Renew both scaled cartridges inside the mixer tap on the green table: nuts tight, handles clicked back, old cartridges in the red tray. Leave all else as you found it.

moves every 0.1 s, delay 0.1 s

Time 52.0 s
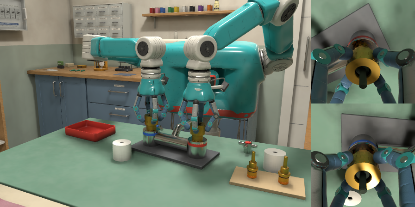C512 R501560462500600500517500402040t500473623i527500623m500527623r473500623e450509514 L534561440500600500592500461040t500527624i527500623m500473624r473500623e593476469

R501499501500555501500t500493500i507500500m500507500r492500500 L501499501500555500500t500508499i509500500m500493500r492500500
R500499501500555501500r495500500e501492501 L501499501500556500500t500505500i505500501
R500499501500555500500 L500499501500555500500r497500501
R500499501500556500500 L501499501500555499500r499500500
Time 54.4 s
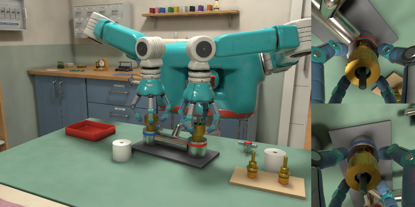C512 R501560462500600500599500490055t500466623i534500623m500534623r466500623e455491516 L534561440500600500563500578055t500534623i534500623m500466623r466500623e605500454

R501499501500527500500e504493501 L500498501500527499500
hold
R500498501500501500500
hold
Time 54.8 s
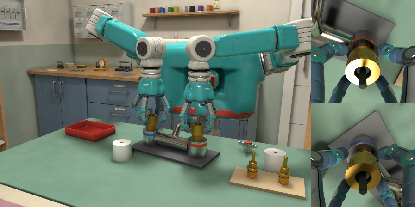C512 R501560462500600500591500458055t500466623i534500623m500534623r466500623e456489516 L534561440500600500585500553055t500534623i534500623m500466623r466500623e604501454

hold
hold
R501498501500502500500t500507500i492500500m500492500r508500500 L501499501500502500500t500491500i491500500m500509500r508500500
R501498501500503500500t500511500i489500500m500489500r512500500 L500499501500503500500t500488500i488500500m500513500r512500500
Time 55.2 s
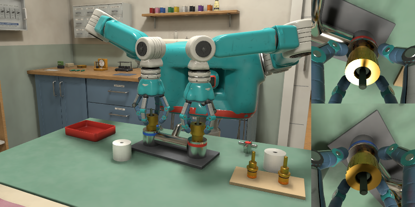C512 R501560462500600500591500458054t500466623i534500623m500534623r467500623e456489516 L534561440501600500585499553055t500534623i534500623m500466623r466500623e604501454

Rt500511500i489500500m500488500r511500500 Lt500489500i488500500r512500500
R500499501500498500500t500504499i494500498m500493498r507500498 L500498500500499500500t500491497i486500495m500514495r513500496
R500498501500491500500t500513493i479500490m500478489r523500488 L501498500500491500500t500479488i471500483m500530482r528500484
R500498501500482500500t500526485i464500476m500463475r538500474 L501497501500482501500t500471481i460500471m500540470r538500472
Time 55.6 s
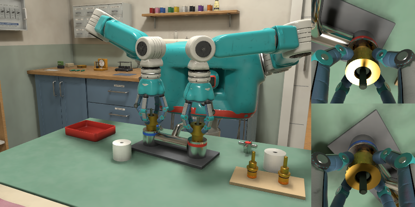C512 R501560462500600500591500458038t500475623i525500623m500526623r474500623e456489516 L534561440501600500585499553037t500525624i525500624m500475624r475500623e604501454

R500497501500466500500t500531480i458500467m500457466r543500465 L501496501499466501500t500473484i463500475m500537475r535500477
R500496501499452500500 L501496501499452500500t500472483i462500473m500539472r536500475
R500496501499446499500 L500496501500446500500t500471481i460500470m500540469r538500472
R501496501500444500500 L500496500500444500500m500541469
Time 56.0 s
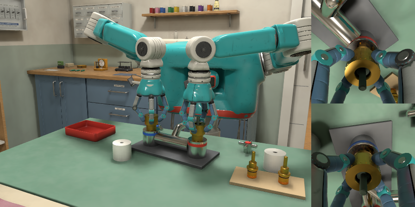C512 R501560462500600500599500513034t500477621i524500622m500524622r476500622e455491516 L534561440501600500543499590034t500523622i524500623m500476623r476500622e605500454

R501496501500445500500 L501496500499444501500
R501496501500444499500 L501496500499444501500e499489503
R501496501500444499500 L501496500499444500500t500470480i459500469m500541468r539500471e498489504
R501496501499444500500 L501496500499444500500i459500468r539500470e497490504
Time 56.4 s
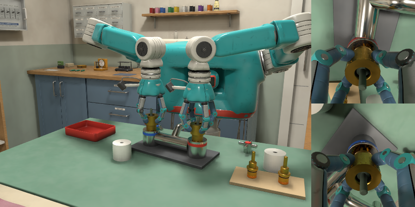C512 R501560462500600501557499582034t500477621i524500622m500524622r476500622e453496515 L534561440500600501462499592034t500523622i524500622m500476623r476500622e604497455

R501496501499444500500 L501496500499444501500m500542467e497489504
R501496501500444499500 L501496500499444501500
R501497501500445499500 L501496500500444500500
R501497501500445500500 L501496500500444500500
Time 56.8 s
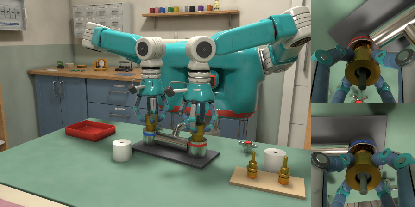C512 R501560462500600500476500597034t500477621i524500622m500524622r476500622e452499515 L534561440500600500406500533034t500523622i524500622m500476623r476500622e603493457

R501497501500444500500e499503500 L501496500499444500500
R500497501500444499500 L501496500499444500500
R500497501500444499500 L501496500499445500500
R500497501500444500500 L501496501499445500500e496488507
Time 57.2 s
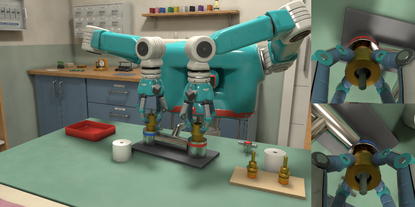C512 R501560462501600500412500548034t500477621i524500621m500524622r476500622e451502515 L533561440500600501412501452034t500523622i524500622m500476623r476500622e601489458

R500497501500444500500 L501496501499444501500e496486508
R500497501500445500500 L501496501500444501500e495487508
R500497501500444500500 L501496501500444500500e494489508
R500497501500444500500 L501496501500444500500
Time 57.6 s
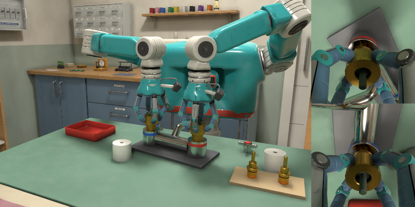C512 R501560462500600500406500467034t500477621i524500621m500524622r476500622e451504514 L534561440500600501477501403034t500523622i524500622m500476623r476500622e600484461

R500497501500444499500 L501496501500444500500
R500497501500444500500 L501496501499444500500
R500497501500444500500 L501496501499444500500
R501497501500445500500 L501496501500446500500
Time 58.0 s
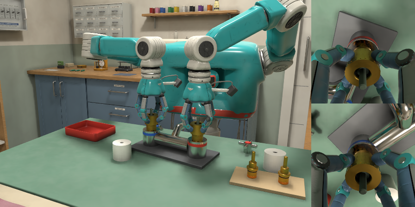C512 R501560462500600500462500408034t500477621i524500621m500524622r476500622e450507514 L534561440500600500557500418034t500523622i524500622m500476623r476500622e597480465

R501497501500448500500 L500496501500448500500
R501497501500455500500e500501500 L500496501500455500500
R501497501500473500500 L500496501500473501500
R501497500500490500500
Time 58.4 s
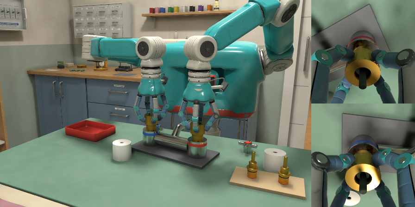C512 R501560462500600500531500405034t500477621i524500621m500524622r476500622e450509514 L534561440500600501597500474034t500523622i524500622m500476623r476500622e593477468

L500496501499499500500
hold
L500496501500500500500
Rt500523487i467500479m499466478r535500478 Lt500476486i466500478m501535477r533500479
R501497501499499500500t500509497i487500495m500487495r514500495 L500496501500499500500t500491496i487500495m500514495r513500495
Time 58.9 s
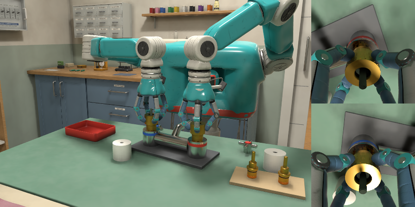C512 R501560462500600500535500406034t500477621i524500621m500524622r476500622e450509514 L534561440500600500597500478034t500523622i524500622m500476623r476500622e593476469

R501497501499500500500t500499500i501500500m500501500r499500500 Lt500501500i501500500m500499500r499500500
R501498500500507500500t500498500i502500500m500502500r498500500 L500497501500506500500t500502500i502500500m500498500r498500500
R501498500500518500500t500497500i502500500m500502500r498500500 L500497501500517500500t500502500i502500500m500497500r497500500
R500499501500534500500t500497500i503500500m500503500r497500500 L501499501500534500500t500503500i503500500m500496500r497500500
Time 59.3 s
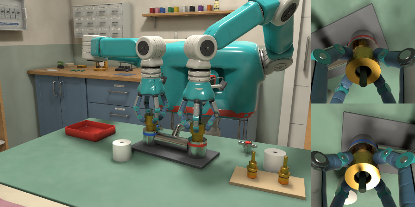C512 R501560462500600500528500404040t500473622i526500622m500526622r473500623e450509514 L533560440500600500596500471040t500527623i527500623m500474623r474500622e593476469

R500499501500548500500t500493500i506500500m500507500r493500499 L501500501500548499500t500507500i507500500m500493500r493500500
R500499501500554500500i506500501r493500500 L501499501500554499500m500494500
R500498501500555500500t500496501i505500501m500505501e501493501 L501499501500555500500e507509492
R500498502501556500500r498500501 L501499501500556500500r497500500
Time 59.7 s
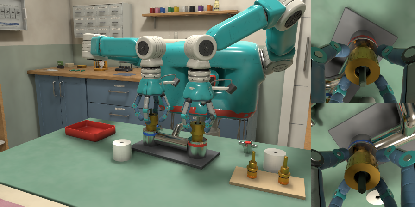C512 R501560462500600500459500409052t500467622i531500623m500532622r467500623e450508514 L534560440500600500554500416052t500533623i533500623m500467623r468500622e596480465

R501498501501556500500i502500500 L501499501500556500500m500499500r498500501
R501499500500555500500 L500499501500555500500
R500499501500556501500i501500500 L500499501500555500500
R500499502500556501500 L501498501500555499500
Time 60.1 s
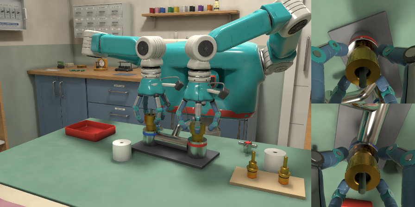C512 R501560462501600500405501470055t500466623i534500623m500534623r466500623e451505514 L534561440500600501473501404054t500534623i534500623m500466623r466500623e599484462

R500498501500555500500e501493501 L501498501500556499500
R500498501500556500500 L500498501500556500500
R500498501500556501500 L500499501500555500500e504507496
R500498501500555501500 L501499501500555500500
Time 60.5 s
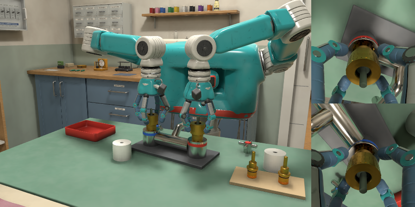C512 R501560462500600500414500551055t500466623i534500623m500534623r466500623e451502515 L534560440500600500410501455054t500534623i534500623m500466623r465500623e601489459

R501498501500555500500 L501499501500556500500
R500499501500556500500 L500499500500556500500
R500499501500556501500 L500498501500555500500
R500498501500556501500e503491501 L500498501500555500500
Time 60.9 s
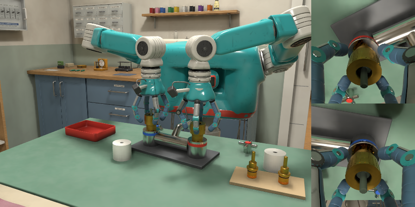C512 R501560462500600500480500598055t500466623i534500623m500534623r466500623e452500515 L534561440500600500407500537054t500534623i534500623m500466623r465500623e603493457

R501498501500555500500 L501498501500555499500
R500498500500555500500 L500499501500555499500e500506498
R500499501500550500500 L500499501500551500500
R500499501500531501500 L500499501500531500500
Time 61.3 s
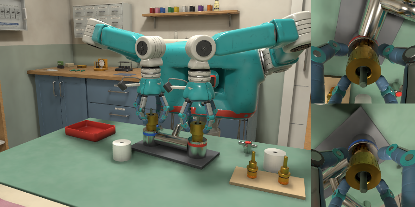C512 R501560462501600500558499581055t500466623i534500623m500534623r466500623e453496515 L534560440500600500463500593054t500534623i534500623m500466623r465500623e604496455

L501499501500511500500
R500498501500502500500
hold
R501499501
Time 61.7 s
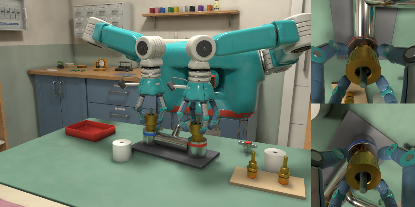C512 R501560462500600500572500569055t500466623i534500623m500534623r466500623e453495516 L534561440500600500481500598054t500534623i534500623m500466623r465500623e604497455

hold
hold
R500498501500501500500t500509500i492500500m500491500r509500500 L500498501500502500500t500493500i492500500m500508500r509500500
R500498501500503500500t500512500i488500500m500487500r513500500 L500498501500503500500t500489500i488500500m500512500r513500500
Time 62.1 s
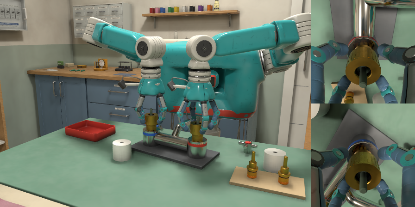C512 R501560462500600500572500569054t500466623i534500623m500534623r466500623e453495516 L534561440500600500482500598054t500534623i534500623m500466623r466500623e604497455

Rt500511500i489500500 Lt500489501i488500500m500511500
R500498501500498500500t500509497i487500496m500486495r514500495 L500498501500498500500t500492497i487500495m500513495r513500495
R500496501500491500500t500520489i472500484m500470483r529500483 L501496501500491500500t500481490i472500485m500527485r528500484
R501495501500482500500t500528481i463500473m500461471r539500471 L501495500500482500500t500471481i461500471m500539471r540500470
